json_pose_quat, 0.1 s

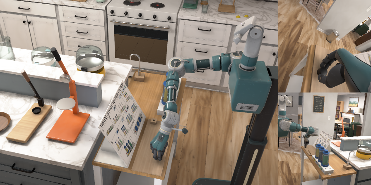R 439 225 891, 0 1 -100, 45 89 1, 21, tips 15 27 124, 24 61 126, 6 63 125, -10 40 63, -21 39 57. Base. Camera 415 1377 2185, 10 -79 -60, -99 -14 2
{"arm": {"position": [0.439, 0.225, 0.891], "rotation": [0.002, -0.232, -0.973, -0.003], "gripper": 0.021, "thumb": [0.015, 0.027, 0.124], "index": [0.024, 0.061, 0.126], "middle": [0.006, 0.063, 0.125], "ring": [-0.010, 0.040, 0.063], "little": [-0.021, 0.039, 0.057]}, "base": [0.000, 0.000, 0.000]}

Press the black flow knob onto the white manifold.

{"arm": {"position": [0.439, 0.221, 0.905], "rotation": [0.002, -0.234, -0.972, -0.003], "gripper": 0.005, "thumb": [0.015, 0.037, 0.121], "index": [0.023, 0.056, 0.123], "middle": [0.006, 0.058, 0.123], "ring": [-0.010, 0.040, 0.061], "little": [-0.020, 0.039, 0.055]}}
